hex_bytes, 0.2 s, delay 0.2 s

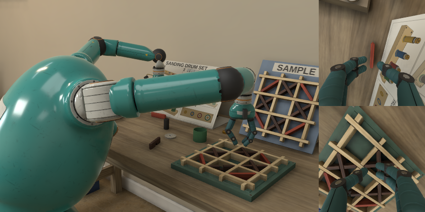R 296 463 1137, 1 100 0, 100 -1 1, 17, tips 0 -18 145, 12 17 146, -12 17 147. L -3 458 1636, 0 100 0, 56 0 83, 23, tips 0 20 146, 12 -19 146, -12 -19 147. Base. Camera 1320, 0 28 96, 100 0 0

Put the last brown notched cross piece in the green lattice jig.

8A95EE7E67F67E0910DD1800800800800800800800800800800800800800800800D28800800800800800800800800800800800800
